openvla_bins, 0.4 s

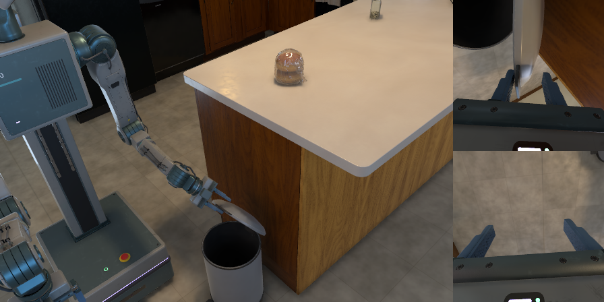R -378 382 852, 9 79 60, 77 -44 46, 110. L -10 204 1438, 79 54 30, 55 -84 7, 43. Camera 1590, -9 -79 -60

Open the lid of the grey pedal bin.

128 128 128 128 128 128 255 174 84 151 103 99 112 100
